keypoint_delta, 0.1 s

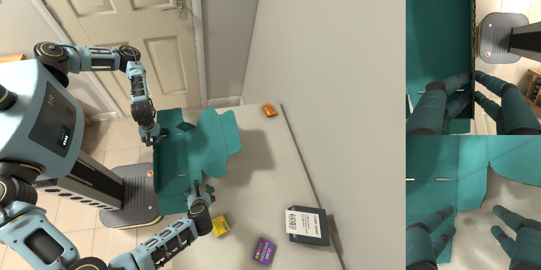R -62 827 182, -8 83 55, 99 0 14, 57, tips 18 -37 131, 19 37 131, -19 37 131, -19 -37 131. L -271 798 417, -9 100 -1, -99 -9 -13, 0, tips 19 6 130, 19 -7 130, -19 -7 130, -19 6 130. Base. Camera 1659, -5 88 48, 100 6 0

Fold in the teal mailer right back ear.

R466503521495498503504498504i500500500m500500500r500500501 L500501501500500499500500499t500479488i500531479m500530480r500470480 B500500500
